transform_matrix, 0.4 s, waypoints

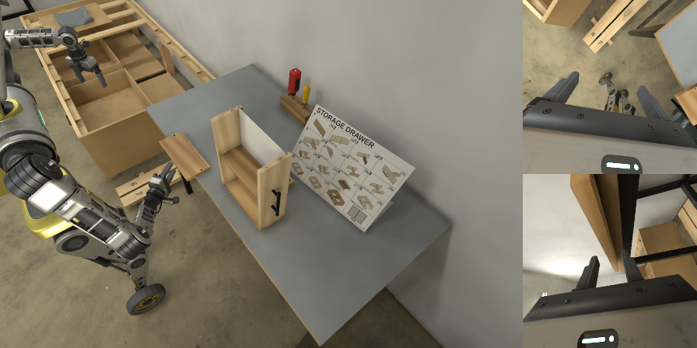R 390 -31 7, 79 61 -1, 0 0 -100, 40. L 299 460 202, 0 0 -100, 59 -81 0, 105. Base. Camera 244 -882 1001, 36 48 -80, 80 -60 0
right matrix: 0.607 -0.003 0.795 0.390 -0.795 -0.005 0.607 -0.031 0.002 -1.000 -0.005 0.007; gripper: 0.040
left matrix: 0.810 0.586 -0.004 0.299 0.586 -0.810 0.001 0.460 -0.003 -0.003 -1.000 0.202; gripper: 0.105
base: 0.000 0.000 0.000

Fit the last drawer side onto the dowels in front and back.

right matrix: 0.600 0.002 0.800 0.428 -0.800 0.002 0.600 -0.002 0.000 -1.000 0.003 0.007
